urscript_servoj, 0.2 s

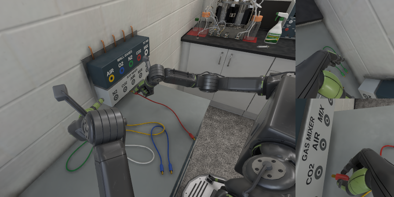R joints 70 -2 -53 69 24 -97 159, 650 38 163, 63 49 -60, 7 -80 -59, 3, tips 16 33 125, 16 58 126, 7 45 63, -11 43 56, -22 42 51. L joints 59 70 -24 111 -111 82 -49, 533 360 342, 69 -62 -37, -37 -74 56, 96, tips 15 12 123, 21 -106 124, 4 -106 125, -13 -107 122, -28 -104 102. Torso joints 418. Base. Camera 158 482 694, 51 -55 -66, -76 -65 -4
servoj([1.2150, -0.0430, -0.9309, 1.1956, 0.4128, -1.6966, 2.7758]) # right
rq_move(246) # right
set_thumb([0.016, 0.033, 0.125]) # right
set_index([0.016, 0.058, 0.126]) # right
set_middle([0.007, 0.045, 0.063]) # right
set_ring([-0.011, 0.043, 0.056]) # right
set_little([-0.022, 0.042, 0.051]) # right
servoj([1.0265, 1.2263, -0.4116, 1.9313, -1.9416, 1.4329, -0.8495]) # left
rq_move(0) # left
set_thumb([0.015, 0.012, 0.123]) # left
set_index([0.021, -0.106, 0.124]) # left
set_middle([0.004, -0.106, 0.125]) # left
set_ring([-0.013, -0.107, 0.122]) # left
set_little([-0.028, -0.104, 0.102]) # left
set_torso([0.418])
set_base([0.000, 0.000, 0.0000])

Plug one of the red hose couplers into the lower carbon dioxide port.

servoj([1.2552, -0.0454, -0.9748, 1.1271, 0.4611, -1.6430, 2.7822]) # right
rq_move(255) # right
set_thumb([0.019, 0.058, 0.115]) # right
set_index([0.020, 0.033, 0.115]) # right
set_little([-0.021, 0.041, 0.051]) # right
servoj([1.0290, 1.2261, -0.4110, 1.9306, -1.9398, 1.4351, -0.8505]) # left
